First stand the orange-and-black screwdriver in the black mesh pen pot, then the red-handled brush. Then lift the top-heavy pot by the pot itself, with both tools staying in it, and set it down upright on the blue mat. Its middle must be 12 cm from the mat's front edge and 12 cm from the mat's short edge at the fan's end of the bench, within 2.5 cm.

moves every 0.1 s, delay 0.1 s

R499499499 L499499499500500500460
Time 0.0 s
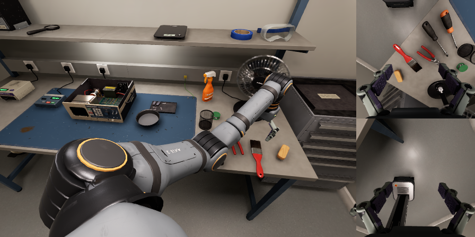C544 R645646279500600500563500422106e582598228 L577629363500600500437500578106e516594313

L493503500500498500460
L485509502501495499460
L472518505501490498460
R498498499 L460527508502486497469
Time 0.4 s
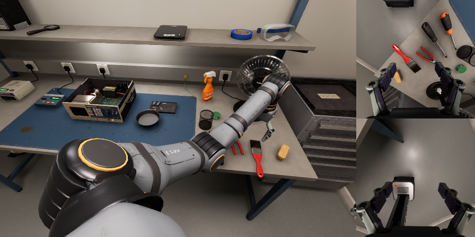C544 R645646279500600500563500422106e582598228 L574632364501600501434500575080e513598313

L450534511502483497500
L446538513503482497500
L444538513503481498500
L443537512504481498500
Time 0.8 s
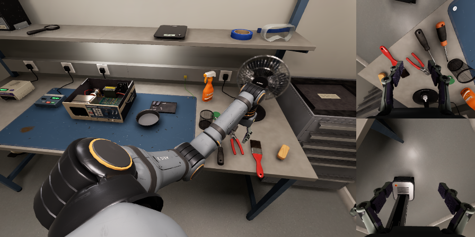C544 R646646279500600500563500422106e583598228 L558643368504600504420501561062e498610313

L443535509505480498500
L442534507506479498500
L448530503506480497500
L457525501506482497500
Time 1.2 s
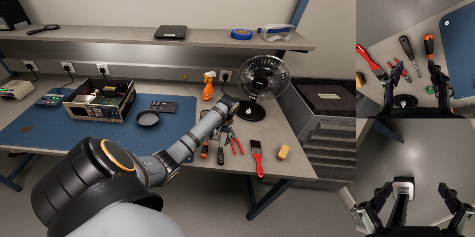C544 R646646279500600500563500422106e583598228 L540655370505599511409500541062e478618312

L470518499505486498500
L482512499504490499500
L492507499502494499500
hold
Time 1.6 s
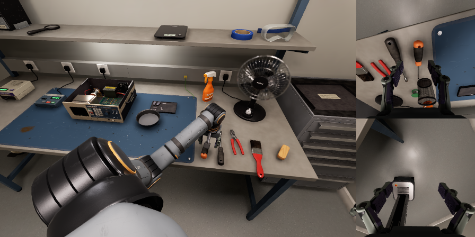C544 R646646279500600500563500422106e583598228 L533660371505599516404500529062e469621310

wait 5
L499498498
hold
hold
hold
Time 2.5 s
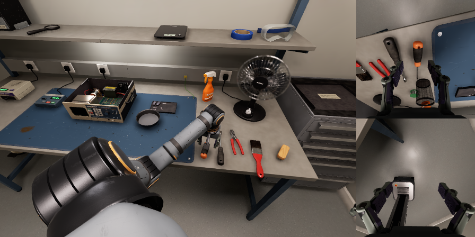C544 R646646279500600500563500422106e583598228 L533660370505599516404500528062e468621310

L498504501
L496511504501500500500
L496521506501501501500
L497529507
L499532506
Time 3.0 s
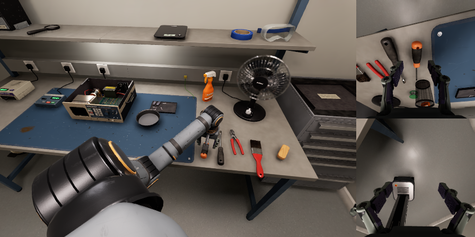C544 R646646279500600500563500422106e583598228 L532664372505598517404500528062e468621309

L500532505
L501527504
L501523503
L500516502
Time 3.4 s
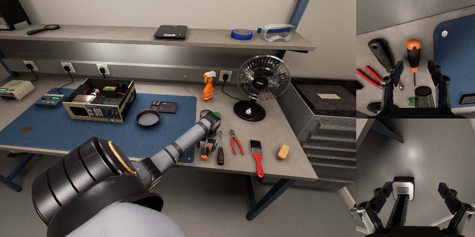C544 R646646279500600500563500422106e583598228 L532675374504599517404499529062e470621308

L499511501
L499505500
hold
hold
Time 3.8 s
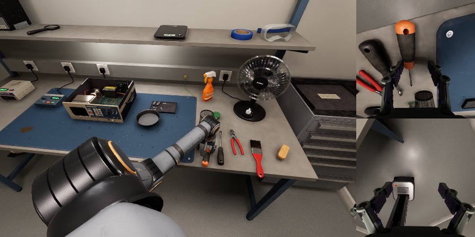C544 R646646279500600500563500422106e583598228 L532678375504598517404499529062e471622308

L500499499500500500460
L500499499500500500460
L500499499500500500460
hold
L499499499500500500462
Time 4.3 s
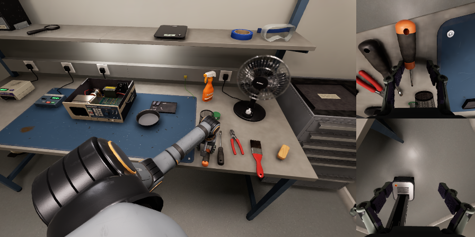C544 R646646279500600500563500422106e583598228 L532679375505598517404500529045e471622308

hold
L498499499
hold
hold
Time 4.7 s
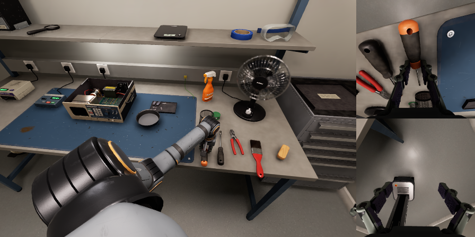C544 R646646279500600500563500422106e583598228 L532679375505598517404500529026e471622308

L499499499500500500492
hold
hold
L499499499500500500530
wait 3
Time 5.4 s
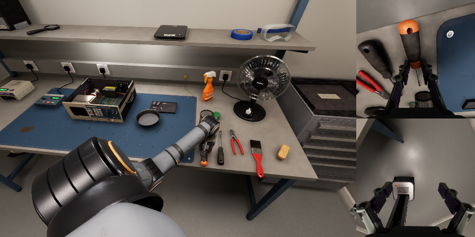C544 R646646279500600500563500422106e583598228 L532679375505599517404500529039e471622308

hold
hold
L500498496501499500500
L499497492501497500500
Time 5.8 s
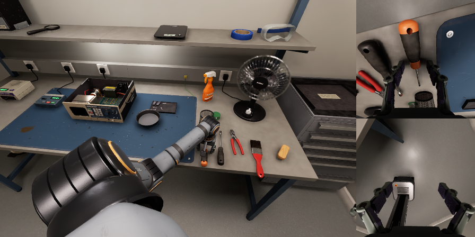C544 R646646279500600500563500422106e583598228 L532679375505598517404500529056e471622308

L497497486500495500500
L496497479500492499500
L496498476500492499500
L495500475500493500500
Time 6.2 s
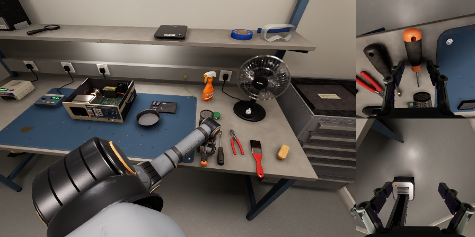C544 R646646279500600500563500422106e583598228 L531678369504598517402500522056e468623304

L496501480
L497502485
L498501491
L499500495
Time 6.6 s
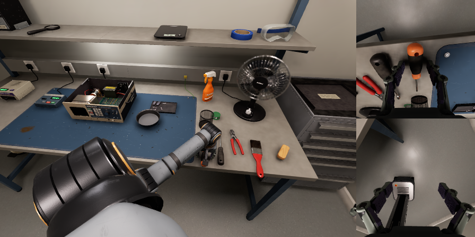C544 R646646279500600500563500422106e583598228 L530679364503598518402500519056e467625301

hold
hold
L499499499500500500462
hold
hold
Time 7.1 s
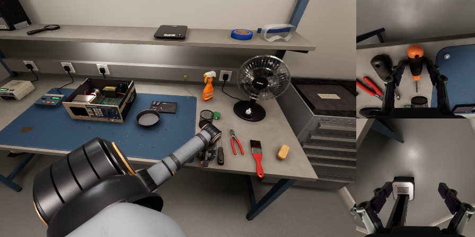C544 R646646279500600500563500422106e583598228 L530679364503598518402500519056e467625300

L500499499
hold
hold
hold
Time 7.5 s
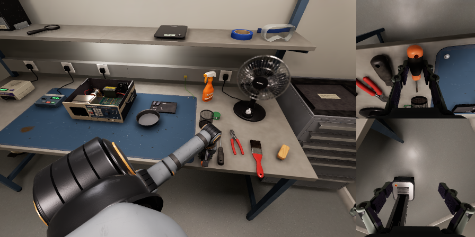C544 R646646279500600500563500422106e583598228 L530679364503598518402500519032e467625300

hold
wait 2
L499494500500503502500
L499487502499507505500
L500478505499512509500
